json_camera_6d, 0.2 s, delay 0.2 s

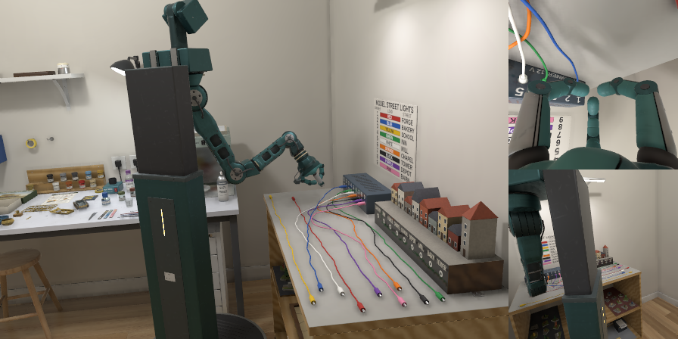R 284 57 1810, 51 64 58, -33 -48 81, 15, tips 0 -16 136, 14 8 137, -13 8 136. Base. Camera 572, -7 -97 -24
{"arm": {"position": [0.284, 0.057, 1.810], "rotation": [-0.796, 0.604, 0.028, -0.333, -0.477, 0.814], "gripper": 0.015, "thumb": [0.000, -0.016, 0.136], "index": [0.014, 0.008, 0.137], "middle": [-0.013, 0.008, 0.136]}, "base": [0.000, 0.000, 0.000]}

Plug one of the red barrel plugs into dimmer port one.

{"arm": {"position": [0.230, 0.065, 1.802], "rotation": [-0.682, 0.664, -0.307, -0.672, -0.405, 0.620], "gripper": 0.015, "thumb": [0.000, -0.016, 0.137], "index": [0.014, 0.008, 0.136], "middle": [-0.013, 0.008, 0.136]}, "base": [0.000, 0.000, 0.000]}
